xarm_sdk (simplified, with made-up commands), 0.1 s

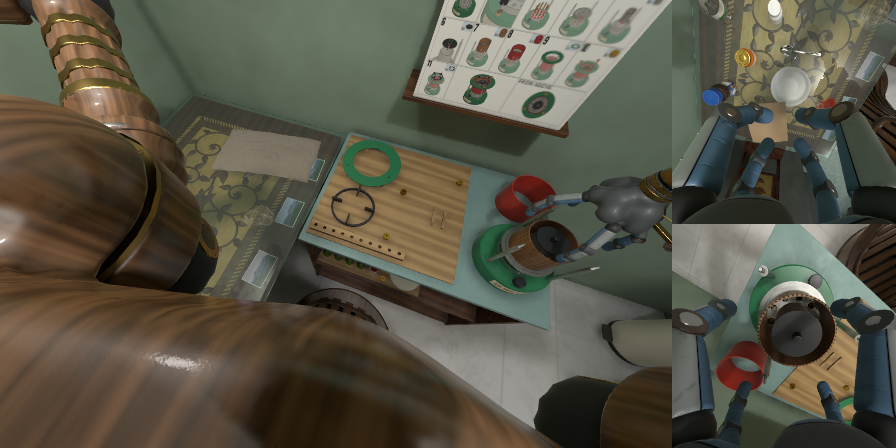R 550 -471 1005, 0 0 -100, 18 98 0, 172, tips 0 -96 179, 96 0 179, 0 96 179, -95 0 179. L -8 732 1211, 0 0 -100, 88 -47 0, 50, tips 0 35 179, 35 0 178, 0 -35 178, -35 0 178. Base. Camera 89 23 1557, 39 16 -91, 37 -93 0
right.set_servo_cartesian([550.0, -471.5, 1004.7, -179.9, 0.1, 169.8])
right.set_gripper_position(750)
right.move_thumb(0.0, -96.2, 179.0)
right.move_index(95.5, -0.4, 179.4)
right.move_middle(0.2, 95.7, 179.2)
right.move_ring(-95.3, 0.2, 179.3)
left.set_servo_cartesian([-8.2, 732.3, 1210.9, 180.0, -0.1, 62.2])
left.set_gripper_position(218)
left.move_thumb(0.0, 35.2, 178.7)
left.move_index(34.5, 0.0, 178.5)
left.move_middle(0.0, -34.5, 178.5)
left.move_ring(-34.5, 0.0, 178.5)
base.move(0.0, 0.0, 0.0)

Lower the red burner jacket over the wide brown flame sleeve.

right.set_servo_cartesian([597.4, -484.0, 1015.0, -179.9, 0.0, 169.8])
right.move_thumb(0.0, -96.3, 179.0)
right.move_index(95.9, -0.4, 179.3)
right.move_middle(0.2, 96.1, 179.1)
right.move_ring(-95.7, 0.2, 179.2)
left.set_servo_cartesian([-6.9, 732.3, 1210.9, 180.0, 0.0, 62.2])
left.set_gripper_position(220)
left.move_index(34.9, 0.0, 178.6)
left.move_middle(0.0, -34.9, 178.6)
left.move_ring(-34.9, 0.0, 178.6)
